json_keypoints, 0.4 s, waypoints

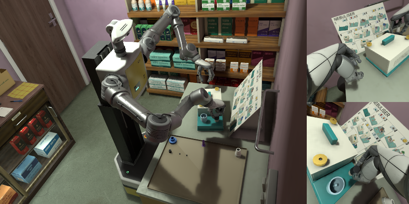R 600 -11 94, 0 -1 -100, 73 69 -1, 13, tips 15 30 134, 17 70 135, 7 49 68, -11 46 60. L 462 289 110, 9 -36 -93, -99 3 -11, 31, tips 15 -27 134, 26 -74 135, 7 -74 135, -11 -44 71. Base. Camera 832 -1061 1168, -39 65 -65, 91 37 -18
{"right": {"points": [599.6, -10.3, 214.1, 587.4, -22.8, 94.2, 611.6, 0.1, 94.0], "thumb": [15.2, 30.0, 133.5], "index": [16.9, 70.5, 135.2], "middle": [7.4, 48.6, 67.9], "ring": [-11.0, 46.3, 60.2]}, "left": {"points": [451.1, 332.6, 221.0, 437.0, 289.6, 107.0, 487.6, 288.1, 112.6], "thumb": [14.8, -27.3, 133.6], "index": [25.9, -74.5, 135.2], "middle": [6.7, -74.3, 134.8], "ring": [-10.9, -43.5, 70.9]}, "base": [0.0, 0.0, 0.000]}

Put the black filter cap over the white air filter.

{"right": {"points": [598.8, -10.4, 204.7, 592.4, -18.9, 84.8, 606.9, -5.1, 84.7], "thumb": [16.2, 45.5, 129.5], "index": [18.9, 55.3, 130.4], "ring": [-11.0, 45.5, 60.9]}, "left": {"points": [451.2, 332.5, 221.0, 437.1, 289.5, 107.0, 487.6, 288.0, 112.6], "thumb": [14.6, -27.2, 133.6], "index": [25.8, -74.2, 135.3], "ring": [-10.9, -43.5, 71.0]}}
